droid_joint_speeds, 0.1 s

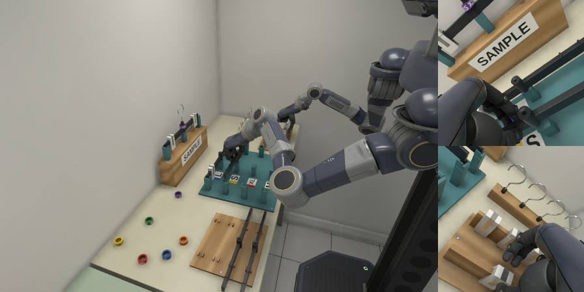R joints 93 38 -78 113 40 -78 2, 431 -350 83, 0 0 -100, 100 1 0, 29, tips 15 25 124, 24 69 126, 7 69 125, -10 40 66, -21 40 59. L joints 9 61 -70 78 24 -82 61, 581 -5 99, 1 -1 -100, -100 -4 -1, 4, tips 15 -37 124, 23 -56 126, 6 -56 125, -10 -43 56, -22 -42 51. Torso joints 590. Base. Camera 309 826 698, 32 -79 -52, -93 -36 -3

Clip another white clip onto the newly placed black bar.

[0.09, -0.12, -0.11, -0.07, -0.07, 0.10, -0.08, 0.79, 0.000, 0.000, 0.000, 0.000, -0.017, 0.000, 0.000, 0.000, 0.000, 0.000, 0.000, 0.000, 0.000, 0.000, 0.000, 0.01, -0.07, -0.03, -0.05, -0.05, 0.09, 0.01, 1.00, 0.000, 0.000, 0.000, 0.000, 0.000, 0.000, 0.000, 0.000, 0.000, 0.000, 0.000, 0.000, 0.000, 0.000, 0.000, 0.000, 0.000, 0.000, 0.00]
